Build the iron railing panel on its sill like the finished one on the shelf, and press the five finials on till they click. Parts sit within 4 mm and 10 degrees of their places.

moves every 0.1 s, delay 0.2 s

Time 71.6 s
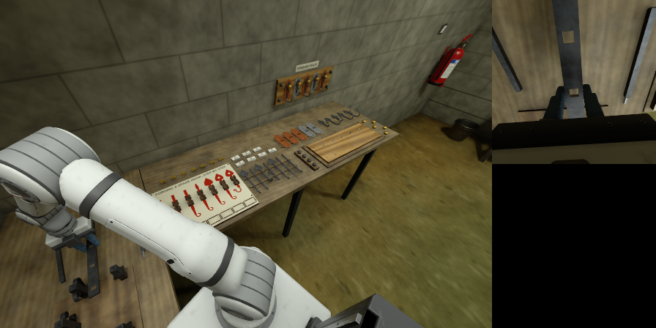C544 R366672312508600498583494555028e427550296

R533489446501502497500
R531491446501502498500
R530492446501502498500
R529492445501501499500
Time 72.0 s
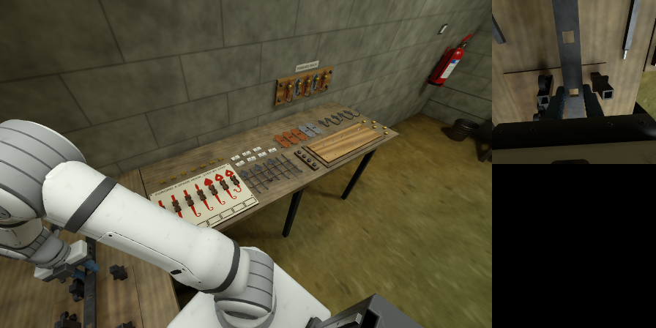C544 R380667290513599500585489552028e435539283

R528493444501501500500
R528493444501501501500
R527494443
R527494443500500501500
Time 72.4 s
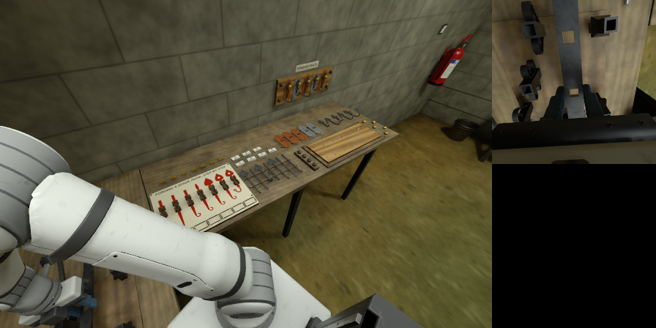C544 R393665267514599502586487549028e442533271

R526494443500500502500
R527494444500499503500
R528495444499499503500
R528496443498499503500
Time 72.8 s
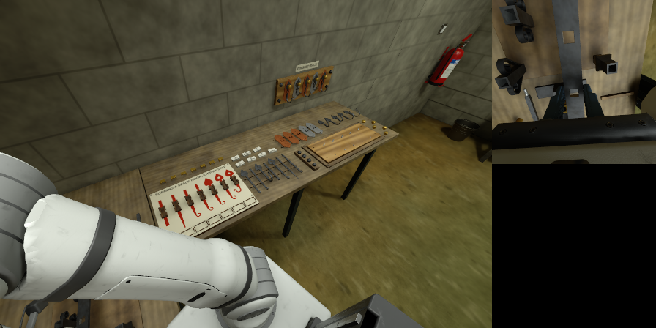C544 R405663243511599503587488548028e451529259

R528496443498498503500
R527498444498498503500
R526501448498498503500
R521506457497498503500
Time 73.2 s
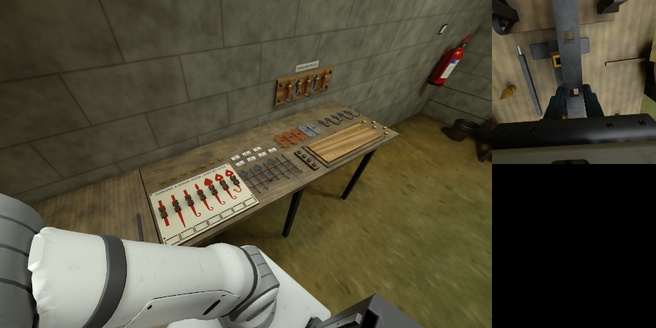C544 R417661219506600502587493549028e459527248

R516509467
R509510481498499501500
R503510491
hold
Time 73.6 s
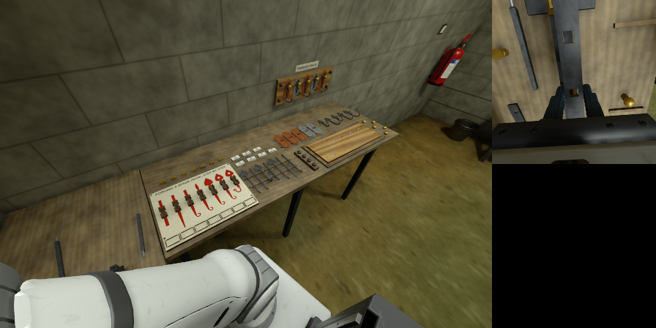C544 R426663203502600500586498551028e463528239

R499500499
hold
R500499500
hold
